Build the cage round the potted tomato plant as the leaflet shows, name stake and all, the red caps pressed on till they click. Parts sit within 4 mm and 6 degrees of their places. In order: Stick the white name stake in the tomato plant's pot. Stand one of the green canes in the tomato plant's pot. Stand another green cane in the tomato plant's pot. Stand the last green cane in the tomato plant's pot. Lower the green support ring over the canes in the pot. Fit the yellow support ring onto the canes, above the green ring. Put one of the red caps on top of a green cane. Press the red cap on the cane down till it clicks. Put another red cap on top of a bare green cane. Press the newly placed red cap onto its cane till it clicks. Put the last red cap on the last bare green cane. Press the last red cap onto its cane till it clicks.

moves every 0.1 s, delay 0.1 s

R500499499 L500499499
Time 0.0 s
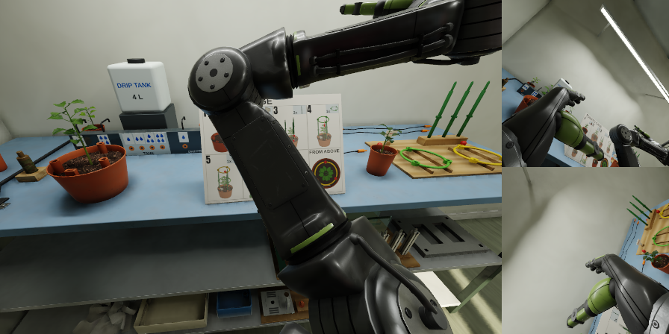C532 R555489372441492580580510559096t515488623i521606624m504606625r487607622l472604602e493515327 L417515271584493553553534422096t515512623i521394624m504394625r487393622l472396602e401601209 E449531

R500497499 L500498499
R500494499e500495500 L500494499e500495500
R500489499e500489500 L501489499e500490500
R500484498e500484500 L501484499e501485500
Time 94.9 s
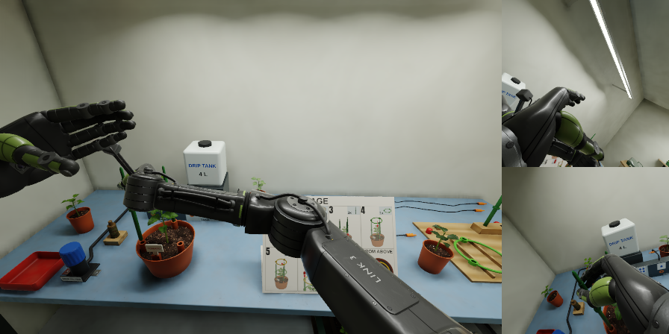C525 R415570373416546528528492596008t516536625i521559626m504558625r490540566l478539559e522562321 L455517310600493498501534406096t515512623i521394624m504394625r487393622l472396602e408603266 E482525

R501505499501500499500
R501507500
R502508500
R502512499
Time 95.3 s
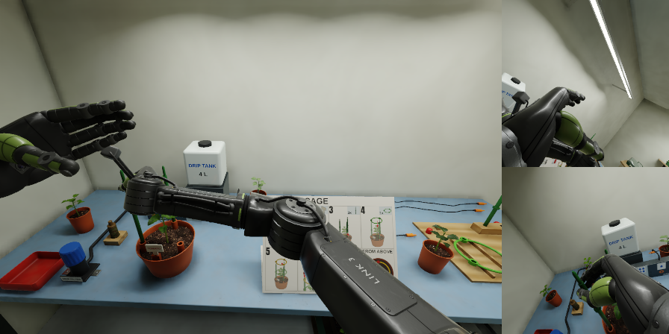C525 R414573374416546529528491596008t516536625i521559626m504558625r490540566l478539559e522563321 L455517310600493498501534406096t515512623i521394624m504394625r487393622l472396602e408603266 E482525

R502514499
R502514499e499505500
R502512499
R501508499
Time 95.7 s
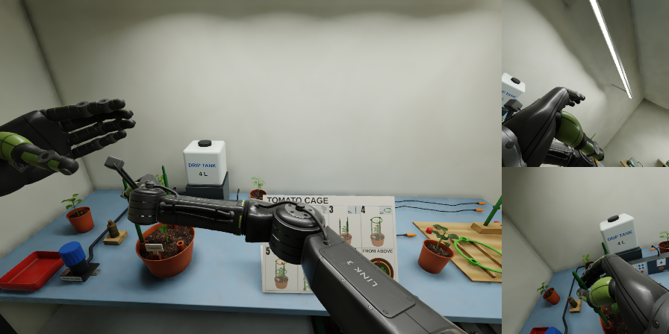C525 R415578374416546529528491596008t516536625i521559626m504558625r490540566l478539559e522565321 L455516310600493498501534406096t515512623i521394624m504394625r487393622l472396602e408602267 E482525

R501505499
hold
hold
hold
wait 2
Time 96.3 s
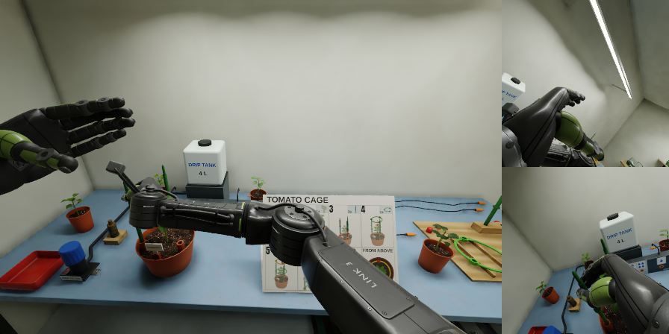C525 R414580374416546529528491596008t516536625i521559626m504558625r490540566l478539559e522566321 L455516310600493498501534406096t515512623i521394624m504394625r487393622l472396602e407602267 E482525

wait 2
Rt498494500i500506500m500506500
Rt498485499i499507500m500507499
Rt499485499i499507500m501507499
Rt498486499i500508500m500508500
Rt499495500i501507500m500509501
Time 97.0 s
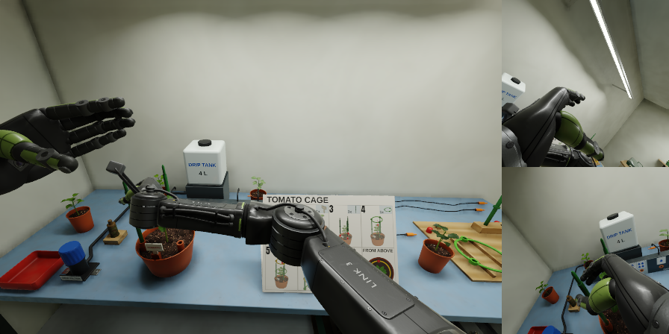C525 R414580374416546529528491596028t514522624i520567626m504565624r490540566l478539559e522566321 L455516310600493498501534406096t515512623i521394624m504394625r487393622l472396602e407602267 E482525

Rt499500500
Rm500503501
Rt500502501
hold
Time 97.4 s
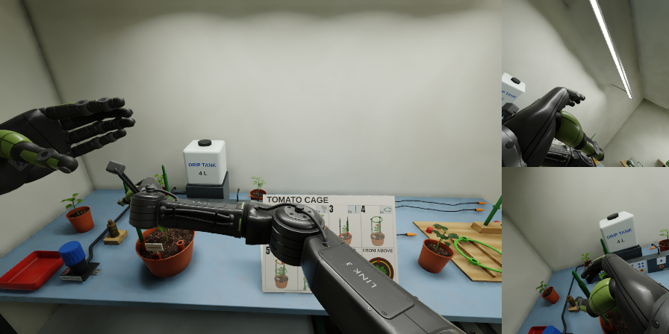C525 R414580374416546529528491596037t513520624i521573626m504573625r490540566l478539559e522566321 L455516310600493498501534406096t515512623i521394624m504394625r487393622l472396602e407602267 E482525

Rt500501500
hold
hold
hold
R504497499
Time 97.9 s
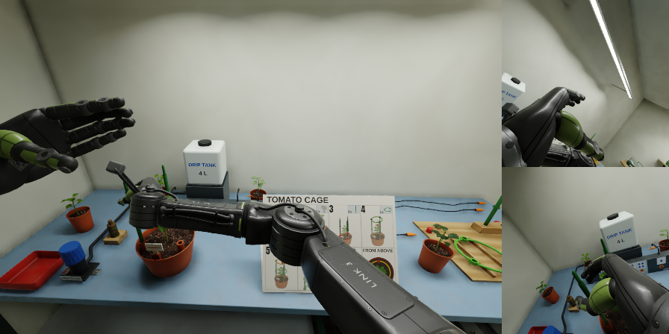C525 R414580374416546529528491596036t513521624i521573626m504573625r490540566l478539559e522566321 L455516310600493498501534406096t515512623i521394624m504394625r487393622l472396602e407602267 E482525

R508495497
R515491495
R522488492500501500500
R532487493500503500500
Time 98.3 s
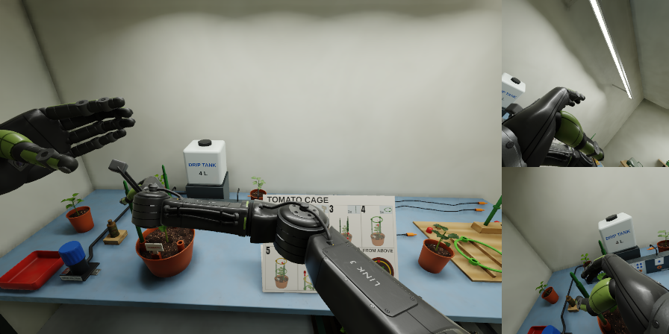C525 R417579373416546529528491596036t513521624i521573626m504573625r490540566l478539559e526566323 L455516310600493498501534406096t515512623i521394624m504394625r487393622l472396602e408602267 E482525

R538487493500504501500e531497508
R543490496500506501500e532497507
R545493499500508501500e532498506
R546498501500509500500e531502504
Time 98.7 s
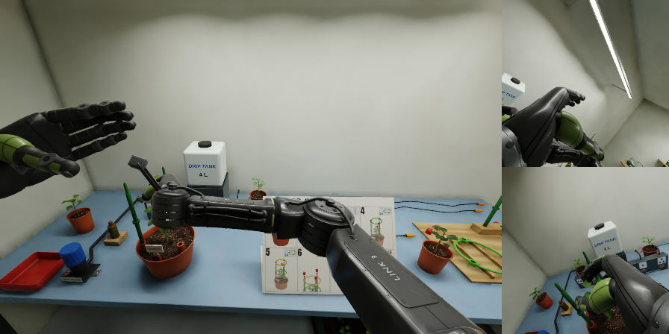C525 R432575371418545534534491594036t513521624i521573626m504573625r490540566l478539559e538566326 L455517310600493498501534406096t515512623i521394624m504394625r487393622l472396602e408603266 E482525

R547497502500509500500e531502502
R547496503500509501500e532499501
R548501505500509501500e533502500
R547502505500509501500e532505498
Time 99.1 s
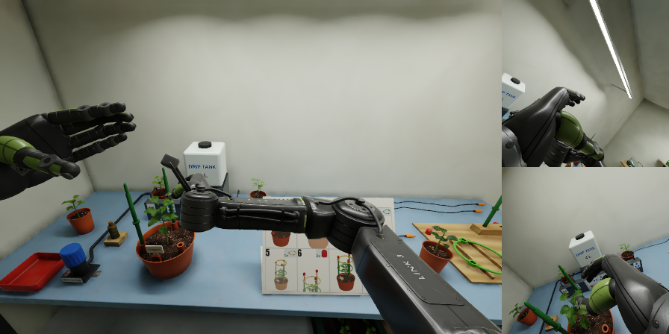C525 R452574372423545545546491588036t513521624i521573626m504573625r490540566l478539559e552566328 L455517310600493498501534406096t515512623i521394624m504394625r487393622l472396602e408603266 E482525

R547499505500509501500e531503496
R547501505500509500500e532501495
R546503505500509500500e531502494
R544501504500509500500e528501494
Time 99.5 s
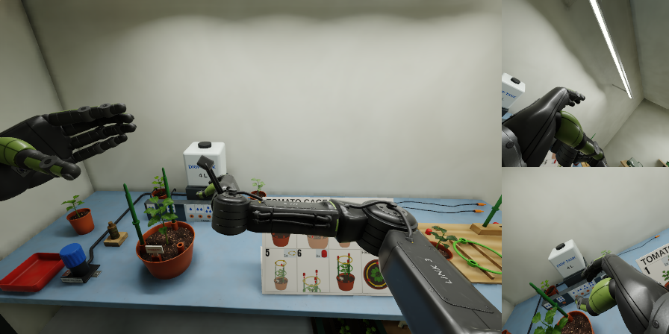C525 R473575375429544555558492581036t513521624i521573626m504573625r490540566l478539559e567568326 L455518310600493498501534406096t515512623i521394624m504394625r487393622l472396602e407604266 E482525

R541499504500509501500e527500493
R533500502499507500500
R523498501500505500500
R511501500
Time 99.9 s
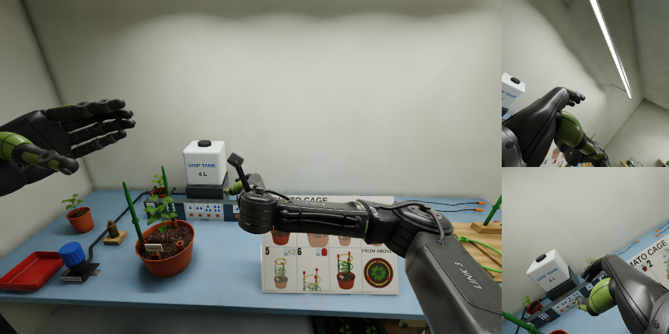C525 R490574378436543563567492574036t513521624i521573626m504573625r490540566l478539559e578567323 L455516310600493498501534406096t515512623i521394624m504394625r487393622l472396602e407603267 E482525

hold
R500499499
hold
hold
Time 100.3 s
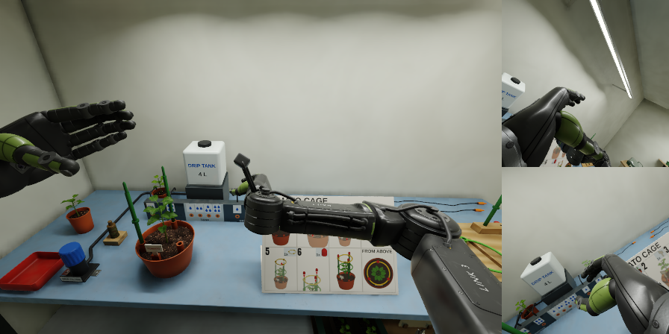C525 R493575378437544564569492572036t513521624i521573626m504573625r490540566l478539559e580567323 L455517310600493498501534406096t515512623i521394624m504394625r487393622l472396602e407603266 E482525

B499495500
B498487500
B496478500
R505499500500500501500 B495469500
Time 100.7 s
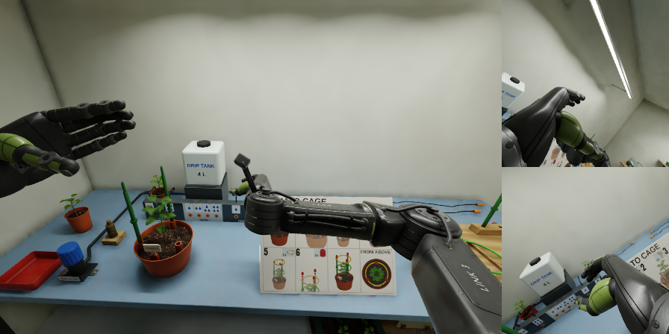C525 R494575378437544565569492572036t513521624i521573626m504573625r490540566l478539559e581567323 L455517310600492498501534406096t515512623i521394624m504394625r487393622l472396602e408603267 E482525

B494461500
B493454500
B491448500
B491444500
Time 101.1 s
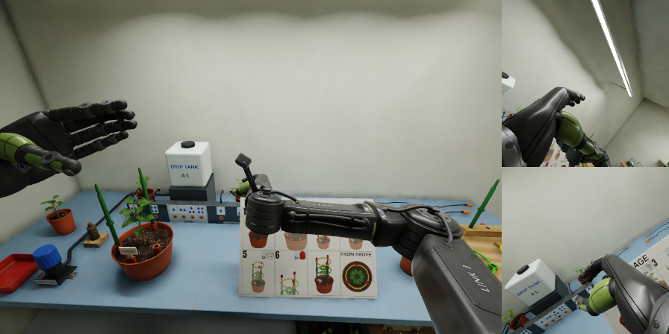C525 R494575378437543565569493572036t513521624i521573626m504573625r490540566l478539559e578567322 L456517310600493498501534406096t515512623i521394624m504394625r487393622l472396602e405603266 E482525

B490441500
B490439500
B490438500
B490438500
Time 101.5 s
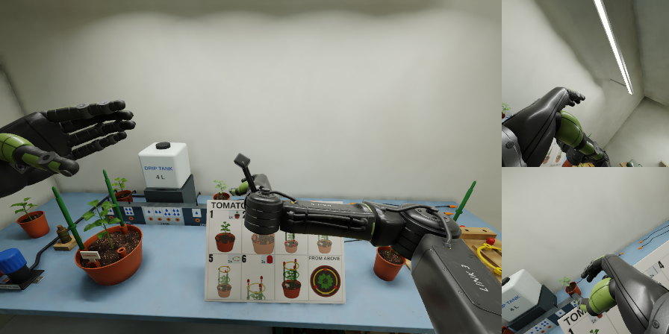C525 R493575378437543565569492572036t513521624i521573626m504573625r490540566l478539559e576567322 L455517310600493498501534406096t515512623i521394624m504394625r487393622l472396602e404603266 E482525

B490440500
B491444500
B492449500
B493455500
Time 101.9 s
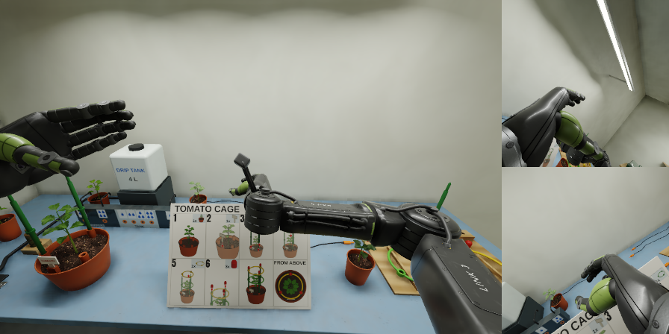C525 R493575378437543564569493572036t513521624i521573626m504573625r490540566l478539559e576567322 L455517310600493498501534406096t515512623i521394624m504394625r487393622l472396602e403603266 E482525

B494462500
B495469500
B496478500
B498487500
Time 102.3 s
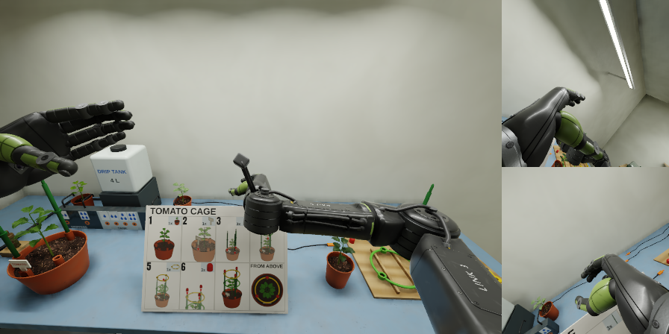C525 R492575378437543564569493572036t513521624i521573626m504573625r490540566l478539559e577567322 L455517310600493498501534406096t515512623i521394624m504394625r487393622l472396602e405603266 E482525

hold
hold
hold
hold
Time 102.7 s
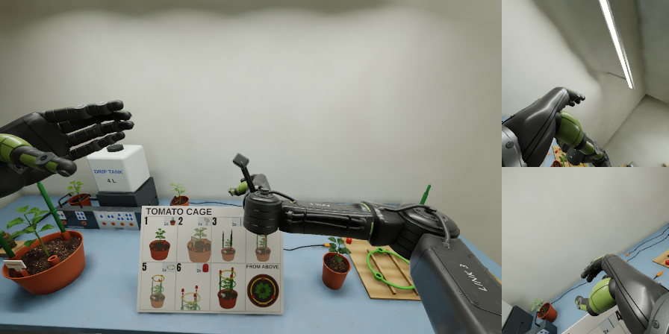C525 R492575378437544564569492572036t513521624i521573626m504573625r490540566l478539559e579567323 L455517310600492498501534406096t515512623i521394624m504394625r487393622l472396602e407603266 E482525

hold
hold
hold
hold
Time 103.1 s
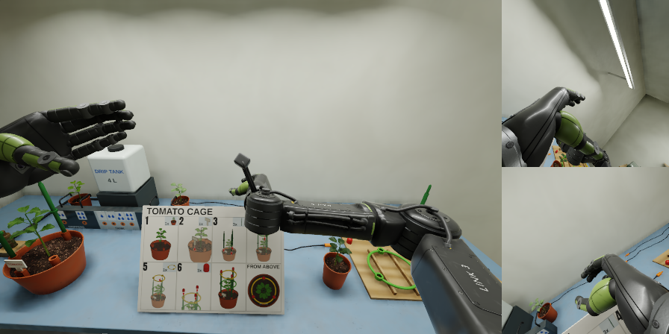C525 R493575378437543564569493572036t513521624i521573626m504573625r490540566l478539559e580567323 L455517310600493498501534406096t515512623i521394624m504394625r487393622l472396602e407603266 E482525

hold
R505499499500501500500t502501501i502499500m502500500
R514499500500503500500t502508499i502495499m502496499r500500499l501500499
R526499501500505500500t501502500i502498500m502498500r500499500l501500500
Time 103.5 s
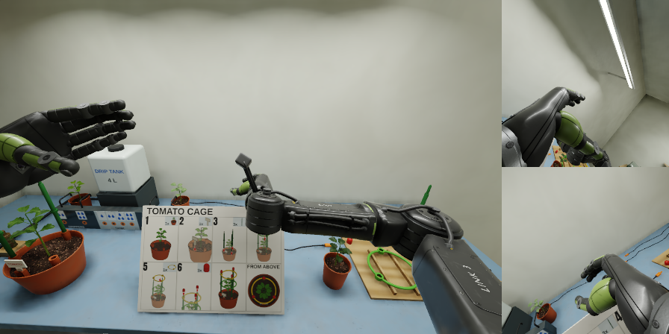C525 R495575378438544565570493571035t514522624i523572626m505573625r490540566l478539559e581567322 L455517310600493498501534406096t515512623i521394624m504394625r487393622l472396602e407603266 E482525

R535499501500507501500t501509498i500495499m500495499r500500499l500500499
R542500502500508501500t500497500i500501500m500500501r500500501l500500501e527499487
R545501503500509501500t500497501m500501500e529498485
R546502503500509500500e527497484
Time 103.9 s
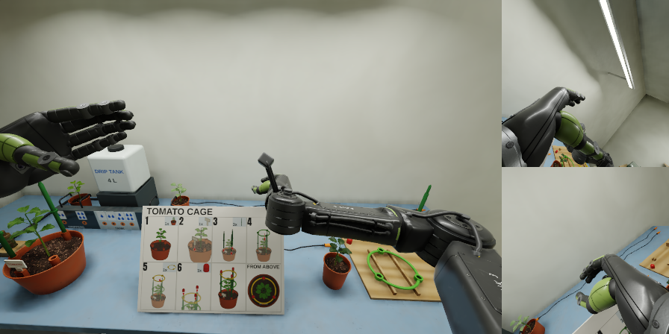C525 R511576380445543571577493564027t515527623i523569625m506569625r490540566l479539559e589568318 L455517310600493498501534406096t515512623i521394624m504394625r487393622l472396602e407603266 E482525

R546503502500510500500
R545503502500510501500
R545504503500510501500
R546504503500509501500
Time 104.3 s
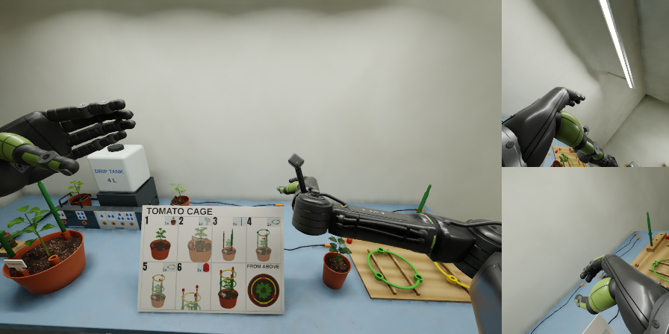C525 R531577382455543579585494552032t515523625i523570625m506571625r490540567l479539560e601567311 L455516310600493498501534406096t515512623i521394624m504394625r487393622l472396602e407603267 E482525

R545505503500509500500e522496480
R545505503500510500500e518495482
R545506503500510501500e519497480
R545507503500509501500e517498480
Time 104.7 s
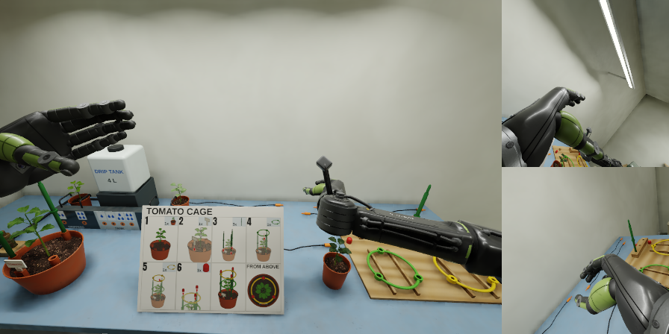C525 R551580384466542584592495540032t515523625i523570625m506571625r490540567l479539560e610566302 L455517310600493498501534406096t515512623i521394624m504394625r487393622l472396602e407603267 E482525

R546506503500509500500
R545507503500510500500
R545507503500510501500
R545507504500509501500
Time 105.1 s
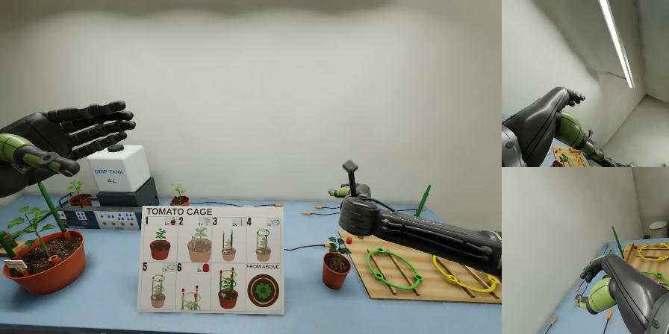C525 R572584386478542588596496526032t515523625i523570625m506571625r490540567l479539560e617565294 L455517310600493498501534406096t515512623i521394624m504394625r487393622l472396602e407603267 E482525

R546507503500509500500
R546507503500510500500
R545507503500510501500
R545507504500510501500
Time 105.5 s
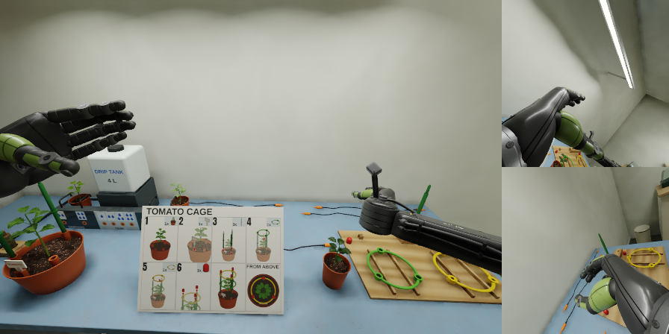C525 R592587388490542590599497513032t515523625i523570625m506571625r490540567l479539560e621564287 L455517310600493498501534406096t515512623i521394624m504394625r487393622l472396602e407603267 E482525

R546507504500509501500
R546507504500509500500
R546506504500510500500
R547506504500510501500
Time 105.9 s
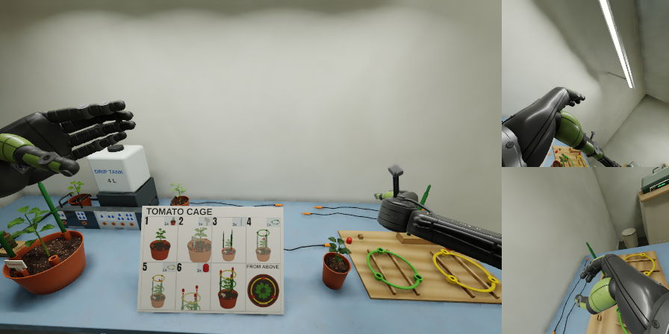C525 R613591391502542591600498499032t515523625i523570625m506571625r490540567l479539560e623564283 L455517310600493498501534406096t515512623i521394624m504394625r487393622l472396602e407603267 E482525

R547506504500509501500
R547505504500509500500
R547505504500510500500
R546504505500510501500
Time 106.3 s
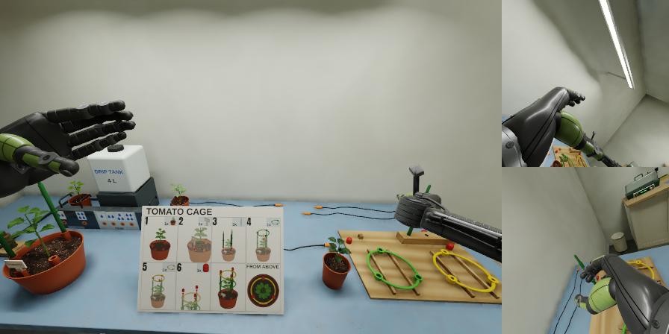C525 R634594393514542590599499485032t515523625i523570625m506571625r490540567l479539560e623564283 L455517310600493498501534406096t515512623i521394624m504394625r487393622l472396602e406603267 E482525

R544503505500509501500
R535502503500507500500
R525501501500505500500e497500507
R513499500501503500500
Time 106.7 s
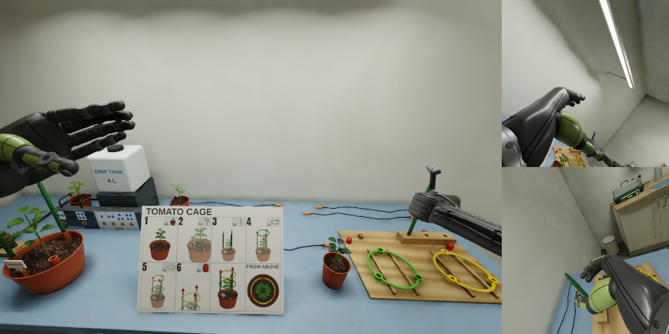C525 R652596395524543587596500473032t515523625i523570625m506571625r490540567l479539560e622565286 L455517310600493498501534406096t515512623i521394624m504394625r487393622l472396602e406603266 E482525

hold
R499499498
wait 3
R499498499
R497498498
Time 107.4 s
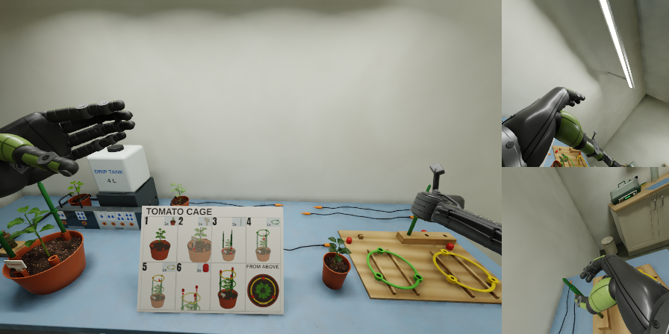C525 R654596396526542587596500472032t515523625i523570625m506571625r490540567l479539560e621565287 L455517310600493498501534406096t515512623i521394624m504394625r487393622l472396602e406603266 E482525

hold
hold
R500498499
hold
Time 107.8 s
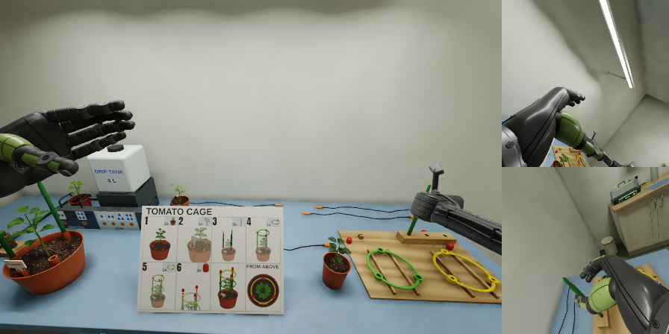C525 R654596396526542587596500472032t515523625i523570625m506571625r490540567l479539560e621565287 L455517310600493498501534406096t515512623i521394624m504394625r487393622l472396602e406603266 E482525

R499498499
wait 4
R501501503
R503504507
R504506512499500500500
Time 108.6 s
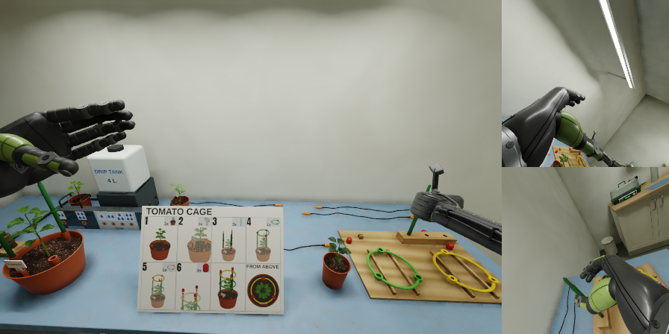C525 R654597396526542587596500472032t515523625i523570625m506571625r490540567l479539560e621565288 L455517310600493498501534406096t515512623i521394624m504394625r487393622l472396602e406603267 E482525

R505507514
R504506514
R503504511
R502501506
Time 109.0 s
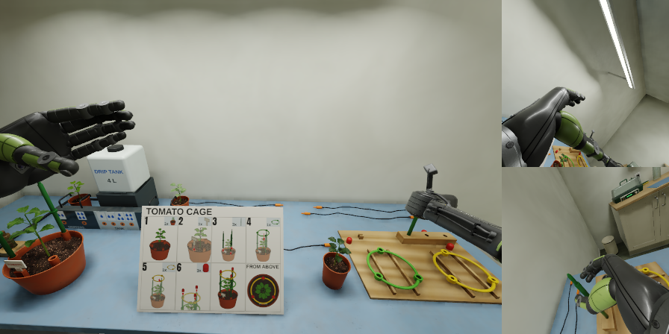C525 R656600402525543587596500472032t515523625i523570625m506571625r490540567l479539560e617568294 L455517310600493498501534406096t515512623i521394624m504394625r487393622l472396602e406603266 E482525

R501499502
hold
hold
hold
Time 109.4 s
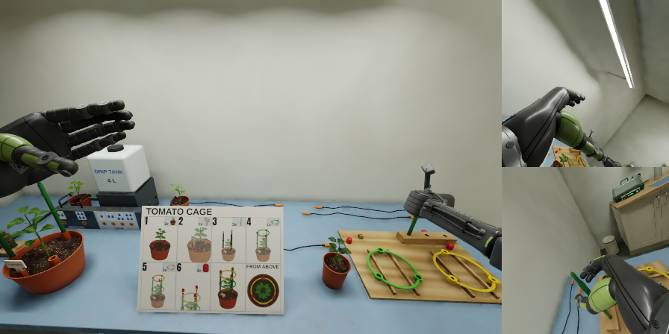C525 R657601405525543587596500472032t515523625i523570625m506571625r490540567l479539560e615569296 L455517310600493498501534406096t515512623i521394624m504394625r487393622l472396602e406603266 E482525

Rt501509500i498493500m498493500
Rt501512500i498494501m498493502
Rt501510500i498494501m498493501
Ri499493500m499493500
hold
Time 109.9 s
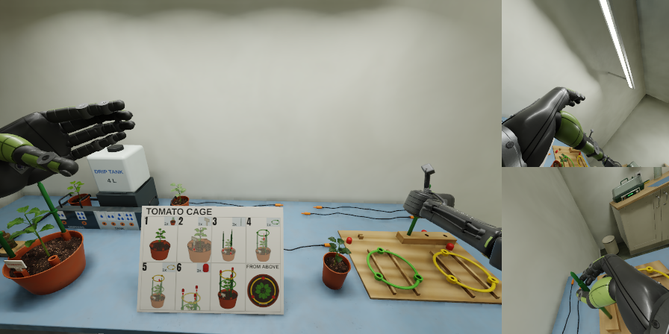C525 R657601405526543587596500472014t516534625i521564626m504563626r490540567l479539560e615569296 L455517310600493498501534406096t515512623i521394624m504394625r487393622l472396602e406603266 E482525

hold
Rm501497499
Rt500502499m501496498
Rm501495498
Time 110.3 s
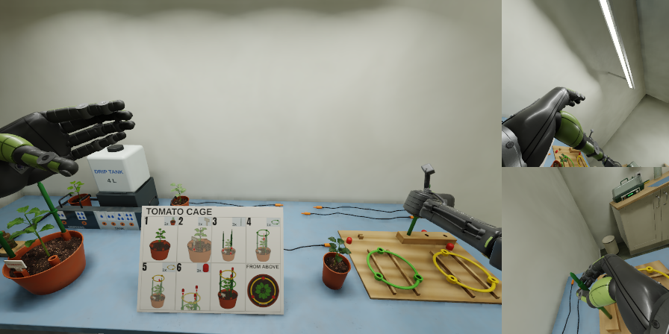C525 R657601405526543587596500472009t516534625i521559626m504559626r490540567l479539560e615569296 L455517310600493498501534406096t515512623i521394624m504394625r487393622l472396602e406603266 E482525

Rt499503498m500496498
Rt499504498m500496498
Rt499506498
Rt499507499m500498499
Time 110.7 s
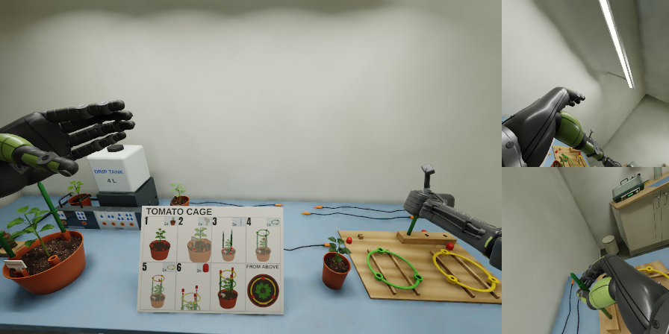C525 R657601405526543587596500472009t516534624i521559626m504558625r490540567l479539560e615569296 L455517310600493498501534406096t515512623i521394624m504394625r487393622l472396602e406603266 E482525

R499495498
R499491498
R499483499
R498477499
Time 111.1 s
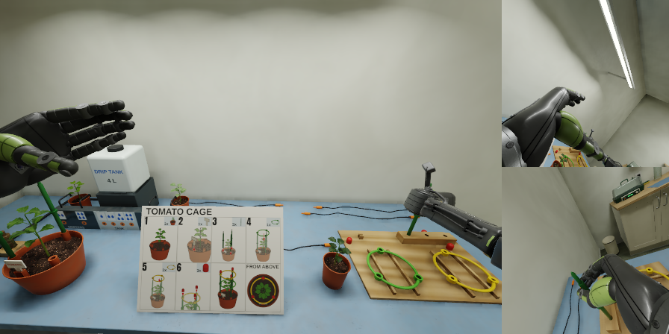C525 R657599405526543587596500472008t515536624i521559626m504559625r490540567l479539560e615569296 L455517310600493498501534406096t515512623i521394624m504394625r487393622l472396602e406603266 E482525

R493474498500498500500
R487472496500495500500
R477474495501491500500
R469479494501490499500
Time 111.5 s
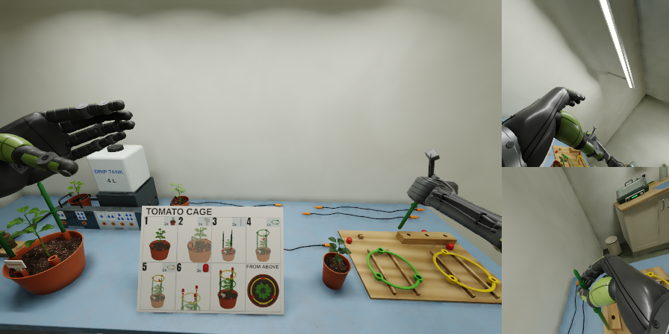C525 R653588404521543588597500476007t515537624i521559626m504559625r490540567l479539560e617566293 L455517310600493498501534406096t515512623i521394624m504394625r487393622l472396602e406603266 E482525

R462485493500489500500
R457489493500489500500
R454493493500491500500
R453496493500491500500
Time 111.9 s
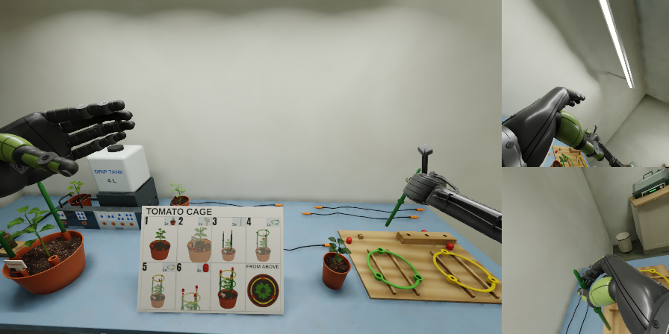C525 R636583402507543590600500492007t515537624i521559626m504559625r490540567l479539560e621563287 L455517310600493498501534406096t515512623i521394624m504394625r487393622l472396602e406603267 E482525

R454497492500492500500
R455498492500492500500
R455499493500492500500
R455500493500493500500
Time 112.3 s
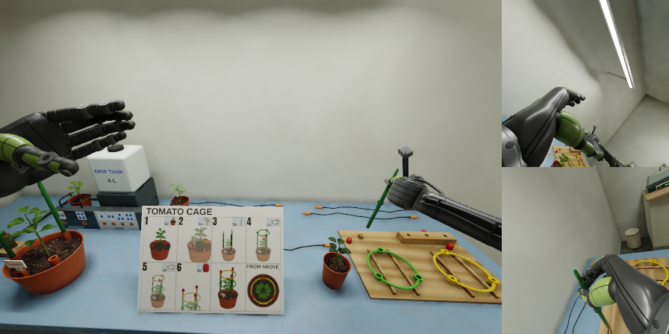C525 R616583399497543590600500504007t515537624i521559626m504559625r490540567l479539560e622563286 L455517310600493498501534406096t515512623i521394624m504394625r487393622l472396602e407603266 E482525

R455500493500493500500e497499507
R455499493500493500500e497498508
R456499493501493500500
R459500494500494500500
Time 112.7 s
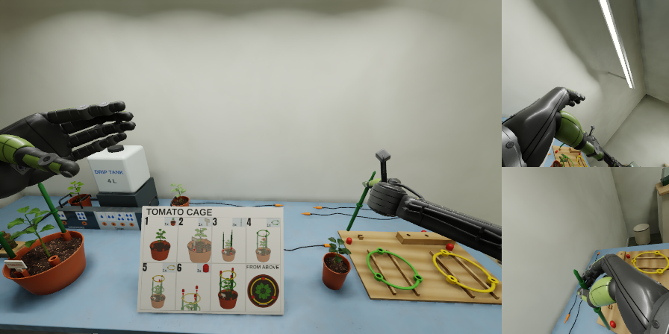C525 R596583396487543590599500514007t515537624i521559626m504559625r490540567l479539560e621563288 L455517310600493498501534406096t515512623i521394624m504394625r487393622l472396602e407603266 E482525

R468500495500495500500
R477499496500496500500
R488499497
hold
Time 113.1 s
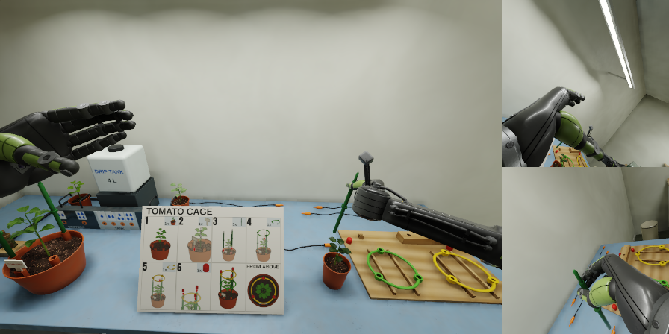C525 R584584395482543589598500521007t515537624i521559626m504559625r490540567l479539560e619564292 L455517310600493498501534406096t515512623i521394624m504394625r487393622l472396602e407603266 E482525

hold
hold
hold
R499498499 B500501501
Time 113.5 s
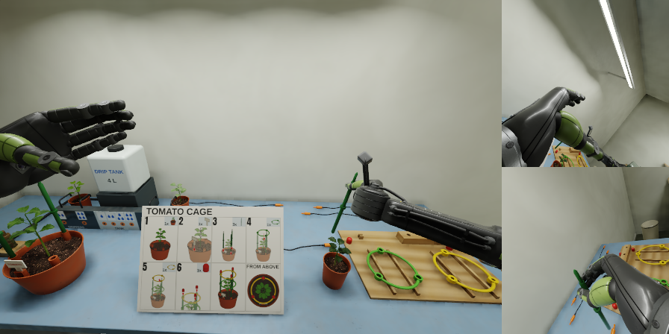C525 R584584395481543589598500521007t515537624i521559626m504559625r490540567l479539560e618564292 L455517310600493498501534406096t515512623i521394624m504394625r487393622l472396602e407603267 E482525

B504508508
B510522521
B517536534
B520545542
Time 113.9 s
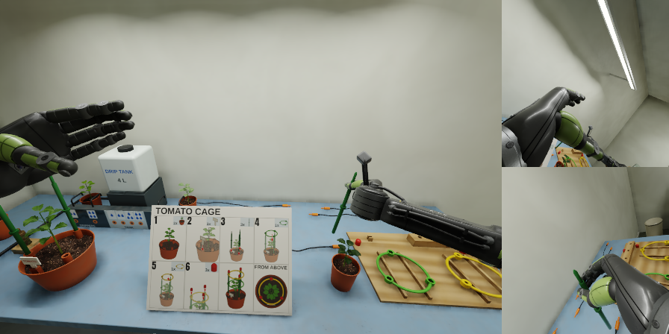C525 R582584395481543589598501521007t515537624i521559626m504559625r490540567l479539560e617565291 L454516310600494498501534406096t515512623i521394624m504394625r487393622l472396602e406603268 E482525

B521546543
B518541538
B513530528
B506514514
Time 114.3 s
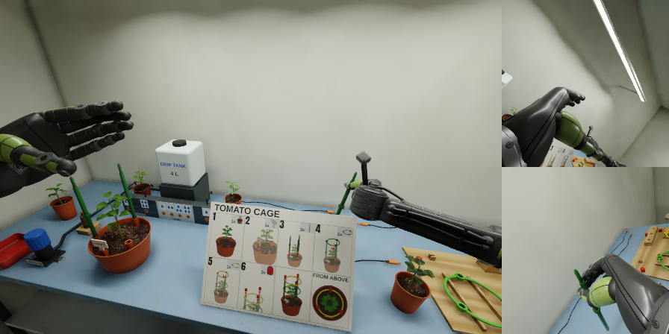C525 R584583394482543588598499521007t515537624i521559626m504559625r490540567l479539560e624564290 L455517310600492498501534406096t515512623i521394624m504394625r487393622l472396602e412603266 E482525

hold
hold
hold
hold
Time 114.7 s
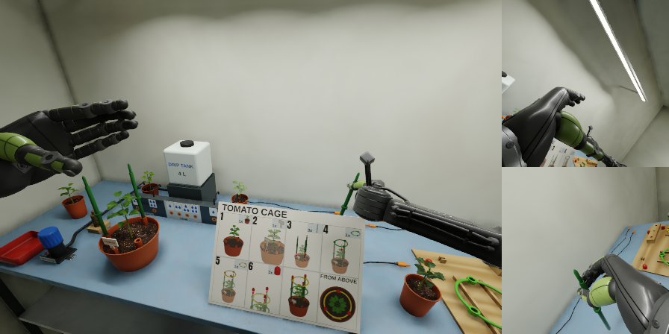C525 R584584395482543589598500520007t515537624i521559626m504559625r490540567l479539560e618564292 L456516310600493498500534406096t515512623i521394624m504394625r487393622l472396602e405603267 E482525

hold
hold
hold
hold
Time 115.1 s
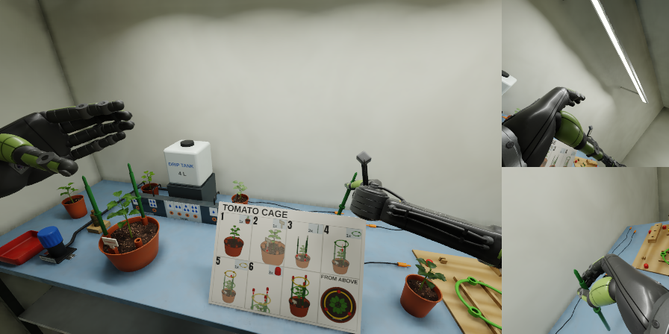C525 R583584395482543588598500521007t515537624i521559626m504559625r490540567l479539560e619564292 L455517310600492498501534406096t515512623i521394624m504394625r487393622l472396602e407603266 E482525

hold
R494497497500498500500
R485494496500496500500
R474490494500493500500
